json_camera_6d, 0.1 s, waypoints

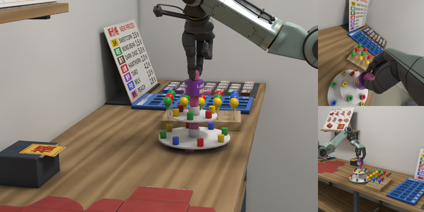R 98 -98 1484, 1 97 24, 21 -24 95, 22, tips 20 35 149, 31 76 150, 8 77 150, -13 51 68. Base. Camera 1324, -2 -97 -24
{"arm": {"position": [0.098, -0.098, 1.484], "rotation": [-0.978, -0.041, 0.203, 0.206, -0.241, 0.948], "gripper": 0.022, "thumb": [0.020, 0.035, 0.149], "index": [0.031, 0.076, 0.150], "middle": [0.008, 0.077, 0.150], "ring": [-0.013, 0.051, 0.068]}, "base": [0.000, 0.000, 0.000]}

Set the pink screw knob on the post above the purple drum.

{"arm": {"position": [0.098, -0.097, 1.483], "rotation": [-0.979, -0.035, 0.199, 0.201, -0.240, 0.950], "gripper": 0.023, "thumb": [0.020, 0.034, 0.149], "index": [0.031, 0.077, 0.150], "middle": [0.008, 0.078, 0.150], "ring": [-0.013, 0.050, 0.068]}, "base": [0.000, 0.000, 0.000]}
